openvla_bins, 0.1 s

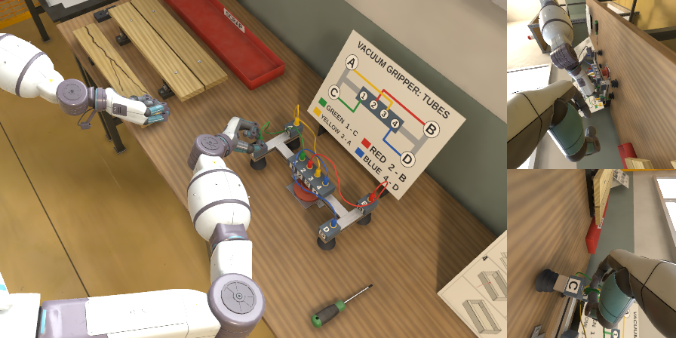R 28 -91 1397, 85 13 51, -20 -81 54, 0, tips 24 44 133, 28 71 135, 9 56 78. L -276 -195 1385, 61 -32 72, -77 -47 44, 10, tips 24 -37 133, 26 -79 135, 9 -54 93. Camera 1229, 0 -56 -83

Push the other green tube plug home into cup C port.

128 129 129 128 128 128 0 128 128 128 128 128 128 128 128 128 128 128 128 128 128 128 21 128 128 128 128 128 128 128 128 128
